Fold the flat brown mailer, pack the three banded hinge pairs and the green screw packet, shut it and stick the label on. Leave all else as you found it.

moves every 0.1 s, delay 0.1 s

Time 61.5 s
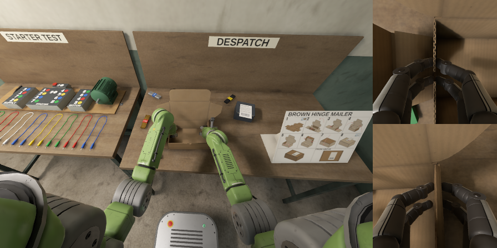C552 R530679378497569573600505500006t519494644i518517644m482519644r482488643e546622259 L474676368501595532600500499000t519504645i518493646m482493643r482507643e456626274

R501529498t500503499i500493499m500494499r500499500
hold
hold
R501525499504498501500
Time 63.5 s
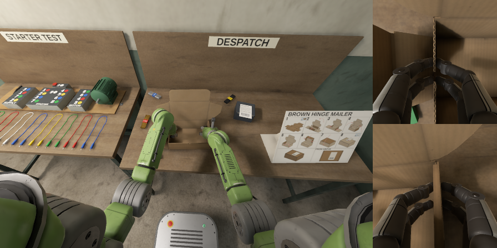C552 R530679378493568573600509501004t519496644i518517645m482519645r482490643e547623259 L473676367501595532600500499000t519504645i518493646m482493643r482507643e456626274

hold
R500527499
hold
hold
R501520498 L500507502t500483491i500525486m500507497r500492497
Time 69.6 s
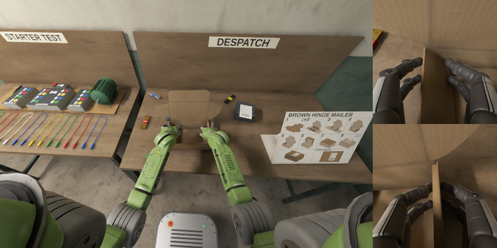C552 R530680377493568573600509501005t518495645i518516645m482519645r482490643e547623257 L477674375502566575600495502036t518525647i518473647m482467647r482535647e453633255

Ri499491496m499491497 L497503500t500494500i500498500
Ri499491496m499491497 L497503500500500501500t500494500
Ri499491496m499491497 L497504500t500494500i500499500
Rt501508496i498491497m498491497 L498503500t500494500
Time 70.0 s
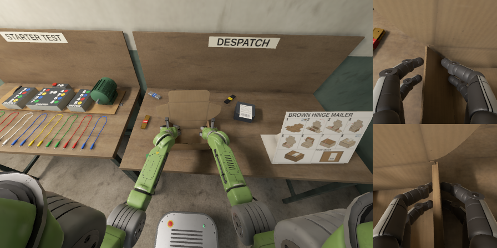C552 R530680377493568573600509501005t518495645i518516645m482519645r482490643e547623256 L475676375501566575600495503030t518518647i518472647m482467647r482535647e453633254

Ri498491497m498491497 L498503500t500494500
Ri498491497m498491497 L497503500500500501500t500489495i500517495m500517496r500482496
Ri498491497m498492497 L497503500t500477487i500535485m500535487r500464487
Ri498491497m498492498 L496503500t500467478i500547473m500548475r500452475
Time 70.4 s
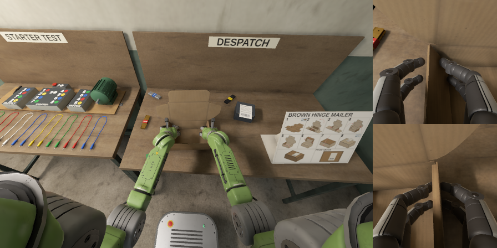C552 R530680377493568573600509501005t519494645i518515645m482518645r482490643e546623257 L474677375501566575600496502018t518513647i518479645m482475645r482527646e452633254

Ri498492497m498492498 Li500538477m500535480r500464481
Ri498492497m498492498 L499501499i500534481m500530484r500472486
Ri498492497m498492497 L501500499500500500500t501472482i500531483m500527486r500477489
Ri498492497m498492497
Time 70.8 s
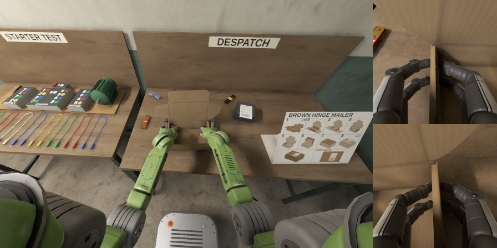C552 R530680376492568573600509502005t519494645i518515645m482518645r482490643e547623256 L473678375500567575600497502006t517509644i518487641m482487641r482513642e453633254

Ri498492497m498492497 Lr500477488
Ri499492497m498492497 L501500499
Ri499492497m498492497
Ri499492497m499492497
Ri499492497m499492497
Ri499492497m499492497
Ri499492497m499492497 Lt501476485i500529485m500525488r500480490
Ri499492497m499492497 L500501498500498498500t501481490i500521491m500517493r500489495
Ri499492497m499492497 L499502497500497498500t501486493i500515495m500511497r500495499
Rt500509496i499492497m499492497 L499504497501497498500t501488494i500510497m500507498r499500500
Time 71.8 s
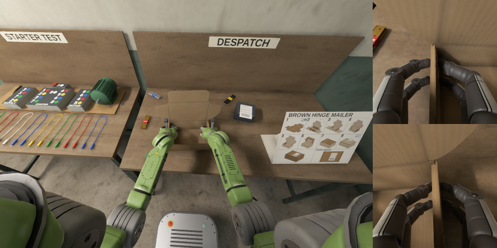C552 R530680377492568573600509502005t519494645i518515645m482518645r482490643e547623256 L473678375500567574600496503006t518510644i518487642m482486642r482514643e453633254

Ri499492497m499492497 L500508497t501489495i500507498m500504499r500502501
Ri499492497m499492498 L500512497500499500500t501490496i500505499m500502500r500504501
Ri499492497m499492498 L500515498t501491496i500503500m500501500r499504501
Ri499492497m499492497 L499518498t500492496i500505499r500498499
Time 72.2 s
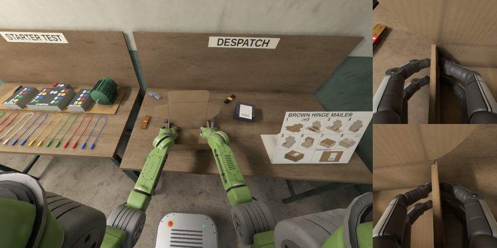C552 R530680377492568573600509502005t519494645i518515645m482518645r482490643e547623257 L473678375500566575600495505008t518511645i518486643m482485643r482517644e452634254

Ri499492497m499492497 L499520498500499501500t500493497i500504499m500501500r500498499
Ri499492497m499492497 L499518498501499502500r500498499
Ri499493497m499492497 L499513498502500502500t500491498i500509498m500506499r500496499
Ri499493497m499492497 L499507498
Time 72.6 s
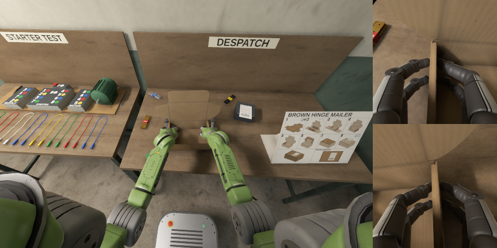C552 R530680377492568573600509502005t519494645i518515645m482518645r482490643e547623257 L473680375499569573600496505005t519507643i518485644m482483643r482516643e453633256

Ri499493497m499493497 L499502499t500492498
Ri499493497m499493497 L499501499
Ri499493498m499493498 L499502499
Ri499493498m499493498 L500506499
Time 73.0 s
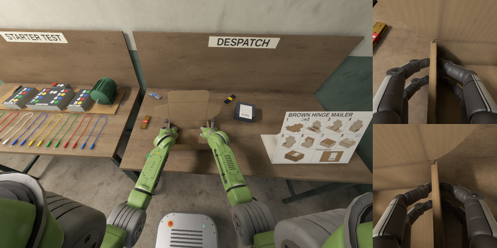C552 R530680377492568573600509502005t519494645i518515645m482518645r482490643e547623256 L473679374498568573600497505005t519507645i518486644m482485644r482513642e453633255

Ri499493498m499493498 L500511499
Ri499493497m499492497 L500516499502500500500
Ri499492497m499492498 L499520499
Rt500510495i499492496m499492497 L499523499
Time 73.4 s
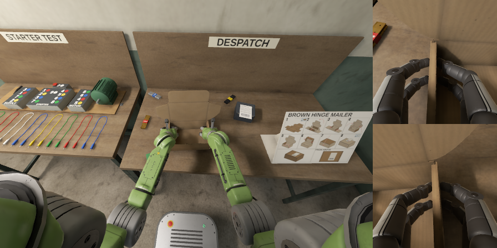C552 R530680377492568573600509502005t519494645i518515645m482518645r482490643e547624257 L473680375498568573600497505004t519506645i518486644m482484644r482513642e453634256

Ri499492496m499492497 L499525499
Ri499492497m499492497 L498527499
Ri499492497m499492497 L498527499
Ri499492497m499492497
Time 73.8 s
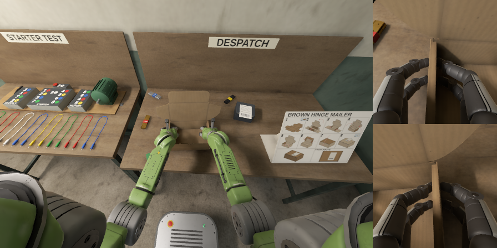C552 R530680378493568573600509502005t519494645i518516645m482518645r482490643e546624258 L474681376498569573600497505005t519506645i518485644m482484644r482513642e453634258

Ri498492497m498492497
Ri498492497m498492497
Ri498492497m498492497 L497526499504499501500
Ri498492497m498492497
Ri498492497m498492497
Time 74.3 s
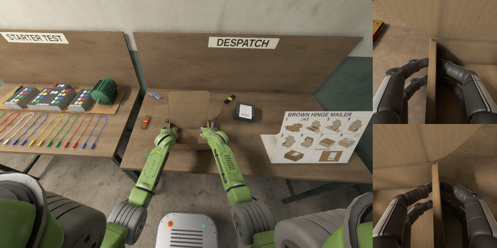C552 R530680378493568573600509501005t519495645i518516645m482518645r482490643e547624258 L474681376499569572600497505005t519506645i518485644m482484644r482513642e453634258

Rt500507497i499494498m499494498 L497524499t499495498i500507498m500504499
R501506501t500502499i500498499m500498499 L497515499t500498499i500502499m500501499
R501505500t500499500i500501500m500501500r500499500 L497507499t500501500i500499500m500499500r500501500
R501503500t500499500m500501500r500498500 L498503499t500501500i500499500m500499500r500502500
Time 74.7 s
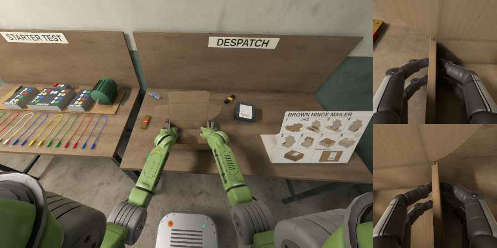C552 R530680377493568573600509501006t518494645i518516645m482519645r482490643e547623258 L474681375498570572600498505006t519506645i518484645m482483644r482513642e453633257

R501501500t500498500i500502500m500502500r500497500 L498500500t500502500i500498500m500498500r500503500
R501499500t500498500i500503500m500503500r500497500 L499499500i500498500m500497500r500503500
R501496499t500492500i500506500m500506500r500493501 L499496499t500507500i500494501m500493501r500507502
R501486496499498496500t500481500i500512501m500512501r500486503 L498486495501501501500t499518500i500489501m500489502r500513503
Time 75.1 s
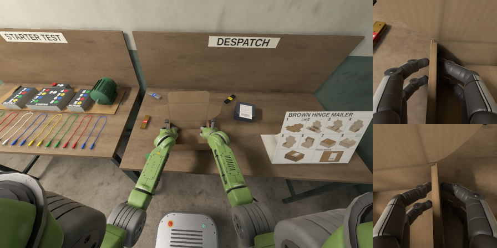C552 R530679376493568573600509501011t518491646i518518645m482521645r482487643e547623255 L473680374497568573600498505011t519509645i518482645m482481644r482516643e453633255

R501475491496497493500t500484500i500510501m500509501r500487503 L498474490496501502500t499518501i500491502
R501465482489497492500t500490501i500506501m500505501 L499464480489501502500t499511501i500495501r500507502
R502461473481497493500i500500501m500500501e499487504 L500458472482501501500m500499501
R506461470476494494500m500498500r500499501e498490514 L500455467476505502500m500502501r500499501e502485506
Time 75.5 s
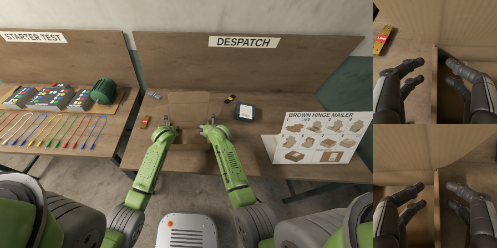C552 R531668370497576565600500505038t518474646i518528646m482530646r482475646e547619254 L473668368497576565600501504037t518527646i518474646m482471646r482527646e452630253

R511466473475489493500m500496500 L500456469475511505500
R520478489480478489500r500500501e500494530 L497460481480522511500e505473523
R527489505487469486500 L492464494488532515500
R530496514491464485500 L483477502493537515500
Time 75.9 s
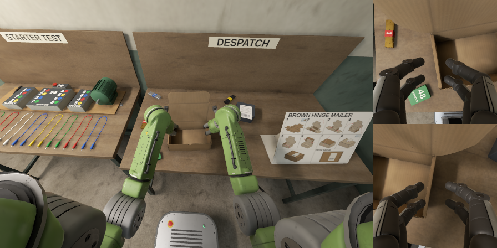C552 R537657363497592539595491529036t518474647i518527647m482527646r482474647e547616261 L472652357499591541597510480037t518527646i518474646m482473647r482526646e454621260

R530497515493464486500 L474486506495538514500
R529496515494464487500 L466493507495538514500
R529497514494463487500 L463496509495538514500
R530497514494463487500 L463499510496538513500
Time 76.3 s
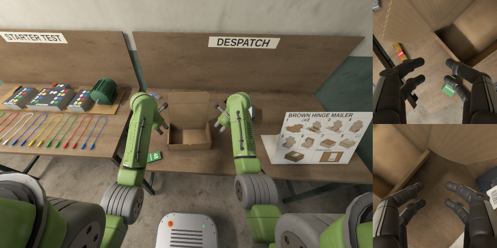C552 R548656368497596529569480570036t518474647i518527647m482527646r482474647e549613274 L462647359501594535573523436037t518527646i518474646m482474647r482526646e453617266

R530497515495463488500 L463500512496538513500
R529497516495462490500 L466500515496539513500
R529497515494462492500 L470499519496539512500
R529496515493462493500 L475499525497539511500
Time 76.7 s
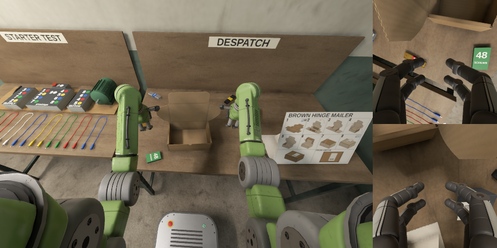C552 R561655375500598520518480596036t518474647i518527647m482527646r482474647e553609286 L447647364501596528522527406037t518527646i518474646m482474647r482526646e449616276

R529496515493462493500 L478499529497540510500
R529497515494462493500 L481499532497540509500
R528497514494463493500 L482499533497539508500r500501500
R525497512495467494500 L484500533497539508500
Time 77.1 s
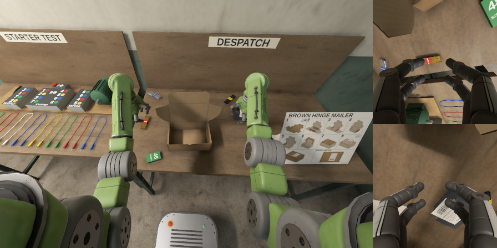C552 R575654382502600509455493589036t518474647i518527647m482527646r482474647e559603299 L436647378502598521455520413037t518527646i518474646m482474647r482526646e444612291

R521497510496473495500 L485502531497540508500
R512498505497484497500 L487508527497540508500
L490514521498540507500
R500499498 L494522513498540506500
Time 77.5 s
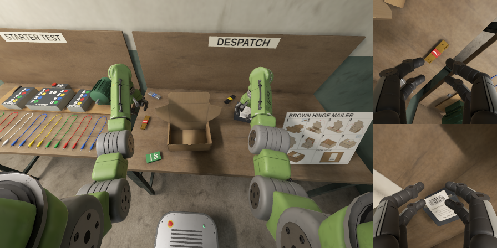C552 R582654385505600504429501570036t518474647i518527647m482527646r482474647e563598307 L429649391502599513413508452037t518527646i518474646m482474647r482527646e440605306

L497528507498540505500
Re499504501 L499530503498536504500e500510510
L500527500498529504500e501510507
L501517499499517503500e501505503
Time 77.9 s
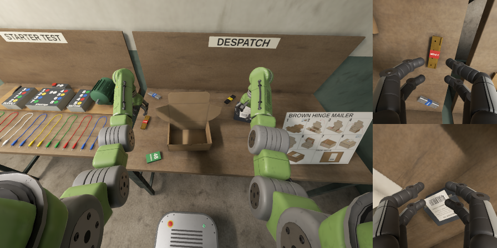C552 R582653386505600504429501571036t518474647i518527647m482527646r482474647e563598307 L428661394502600508400502504037t518527646i518474646m482474647r482527646e439606313

L501506498500506501500e501501501
Le500500500
hold
hold
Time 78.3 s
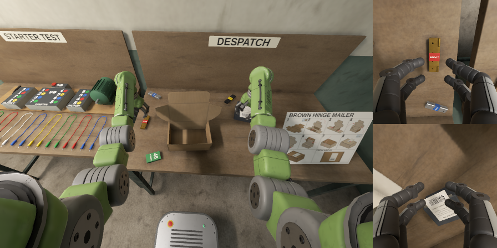C552 R582653385505600504429501571036t518474647i518527647m482527646r482474647e563598307 L428663394501600507401500514037t518527646i518474646m482474647r482527646e439607313

hold
hold
R500499498
hold
hold
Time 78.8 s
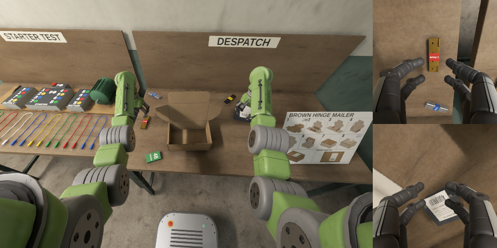C552 R582653385505600504429501571036t518474647i518527647m482527646r482474647e563598307 L428663394501600507401500514037t518527646i518474646m482474647r482527646e439607313

hold
Re500494501 L501515498t500506500i500494500m500494500r500506500e501497500
Re500493502 L502532498t500508500i500492500m500492500r500508500e501502500
L502540497r500507500
L501539497
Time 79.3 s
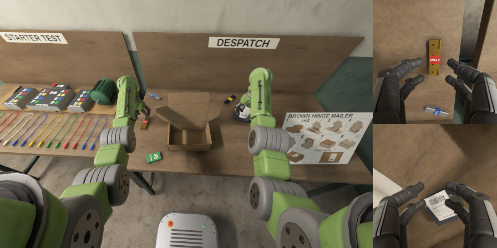C552 R582654385505600504429501571036t518474647i518527647m482527646r482474647e563598307 L428671394501600507401500514045t518531647i518470646m482470647r482531646e439608313

L501532499
L501525498
L500512498
hold
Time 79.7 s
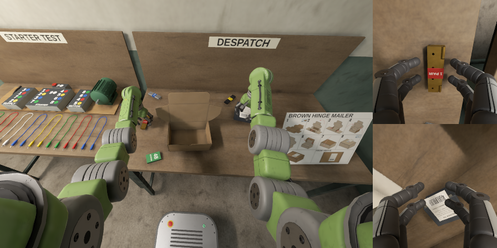C552 R582654385505600504429501571036t518474647i518527647m482527646r482474647e563598307 L429685394501600507401500514052t518534646i518466646m482466647r482534646e440610313

hold
hold
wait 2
Lt500495500i500505500m500506500r500495500
Lt500489500i500511500m500511500r500489500
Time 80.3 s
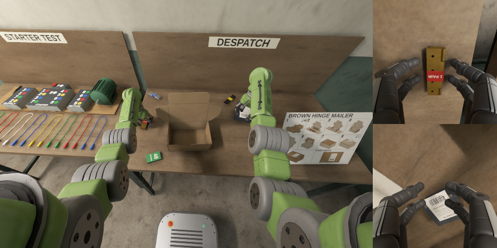C552 R582654385505600504429501571036t518474647i518527647m482527646r482474647e563598307 L429686394501600507401500514052t518534646i518466646m482466647r482534646e440611313

Lt500488500i500512500m500512500r500488500
Lt500488500i500512500m500512500r500488500
Lt500489500i500511500m500511500r500489500
Lt500495498i500508497m500509497r500492497
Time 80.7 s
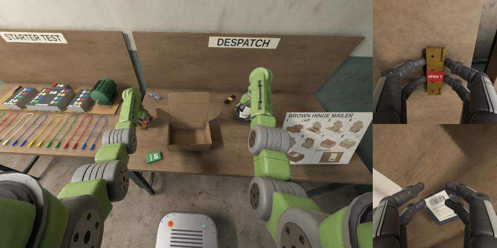C552 R582654385505600504429501571036t518474647i518527647m482527646r482474647e563598307 L429686394501600507401500514030t518523647i518477646m482477647r482523647e440611313

Lt500487494i500521491m500522490r500480491
Lt500478488i500533482m500534481r500468483
Li500532484m500533483
Li500531485m500531484
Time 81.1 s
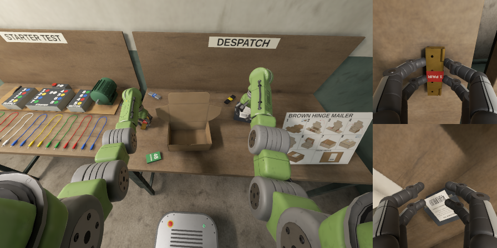C552 R582654385505600504429501571036t518474647i518527647m482527646r482474647e563598307 L429686394501600507401500514026t518521646i518479646m482480646r482522646e440611313

hold
hold
L501492499
L501481499
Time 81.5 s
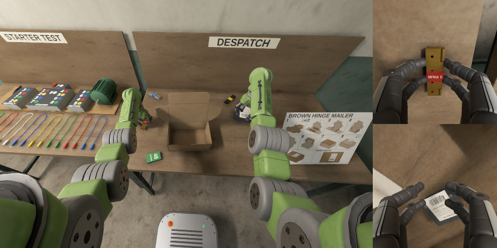C552 R582654385505600504429501571036t518474647i518527647m482527646r482474647e563598307 L429686393501600507401500514026t518521646i518479645m482480646r482521646e440611313

L501467497
L501456494
L505454484
L510460470500498500500
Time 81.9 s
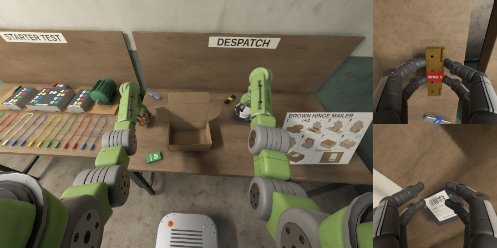C552 R582654385505600504429501571036t518474647i518527647m482527646r482474647e563598306 L429674393501600508401500514026t518521646i518479645m482480646r482521646e440610311

L514472457499497500500
L516481451499497500500e510519464
L517488448499497500500e509520462
L518490448499497500500
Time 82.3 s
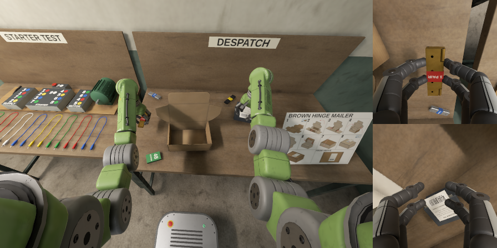C552 R582654385505600504429501571036t518474647i518527647m482527646r482474647e563598307 L434661377500600508401499511026t518521646i518479645m482480646r482521646e444617297

L522491451499497499500
L529492455498497499500
L539494467498496500500
L548496483499496500500
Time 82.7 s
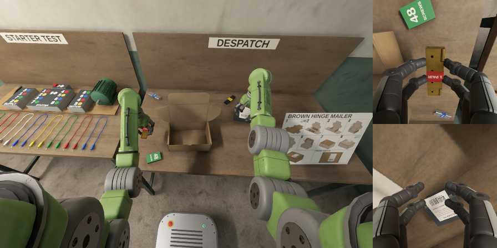C552 R582655386505600504429501571036t518474647i518527647m482527646r482474647e563598307 L444658357500600508400500506026t518521646i518479645m482480646r482521646e448623280

L553499497499497499500
L555501506499497499500
L554501510499497499500
L553501510500497499500
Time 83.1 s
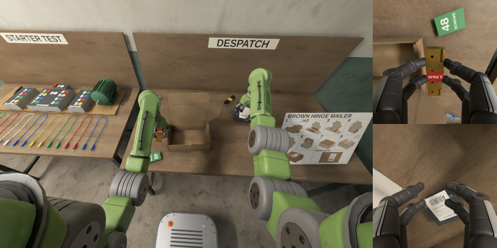C552 R582655386505600504429501571036t518474647i518527647m482527646r482474647e563598307 L465658355499600507400499501026t518521646i518479645m482480646r482521646e455621278

L549500509501497499500
L543499507
L530499505500498499500
L514499502
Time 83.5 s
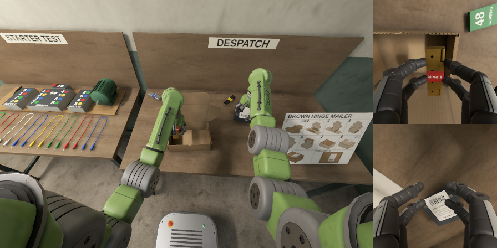C552 R582655385505600504429501571036t518474647i518527647m482527646r482474647e563598307 L486659359499600507400500497026t518521646i518479645m482480646r482521646e463618284

hold
hold
hold
hold
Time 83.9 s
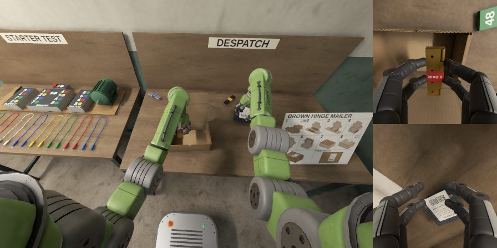C552 R582655385505600504429501571036t518474647i518527647m482527646r482474647e563598307 L490659360500600507400500496026t518521646i518479645m482480646r482521646e465617286

L497513501
L496527503
L496538503
L496540502
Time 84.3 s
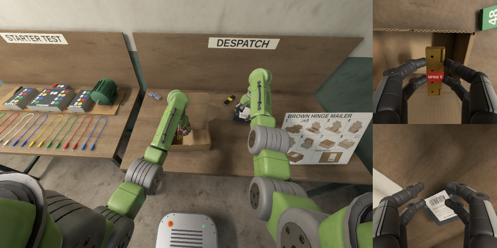C552 R582655386505600504429501571036t518474647i518527647m482527646r482474647e563598307 L489665361500600506400500496026t518521646i518479645m482480646r482521646e464619286

L497538501501500500500
L498533500
L499526499
L499519499
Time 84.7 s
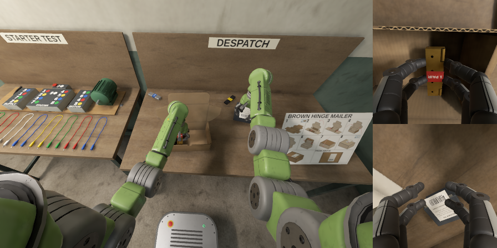C552 R582655385505600504429501571036t518474647i518527647m482527646r482474647e563598307 L489681362500600506400500496026t518521646i518479645m482480646r482521646e464625285

L500509500501500500500
hold
Re500498502 L499499499e500505501
L499499498
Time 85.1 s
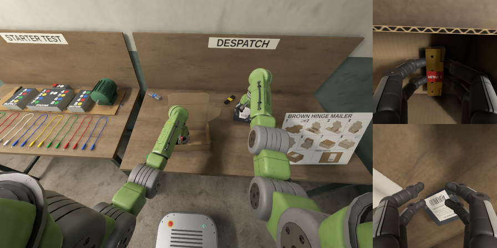C552 R582655385505600504429501571036t518474647i518527647m482527646r482474647e563598307 L489686362500600507400500496026t518521646i518479645m482480646r482521646e463627284

hold
Lt500483493i500524490m500524489r500475489
Lt500494498i500508497m500509497r500491497
L499499499t500501500i500499500m500499500r500501500
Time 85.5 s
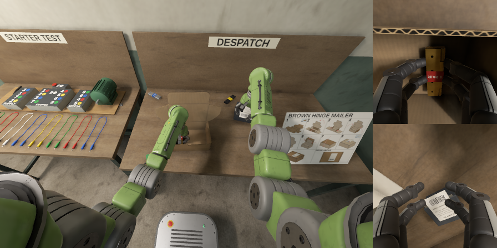C552 R582654385505600504429501571036t518474647i518527647m482527646r482474647e563597307 L488685362500600507400500496026t518521646i518479646m482479646r482522646e463627284

Lt500501500i500499500r500501500
Lt500502500i500499500m500499500r500501500
Li500499500m500499500r500501500
Lt500501500r500501500
hold
L500497499
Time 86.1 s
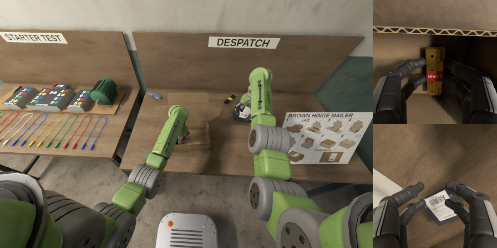C552 R582654386505600504429501571036t518474647i518527647m482527646r482474647e563597307 L488685362500600507400500496032t518524646i518476646m482477646r482524646e463627284

L500487498
Re500503501 L499474496i500499500m500499500
L499460494m500498500r500501500
L498451493t500501500i500498500
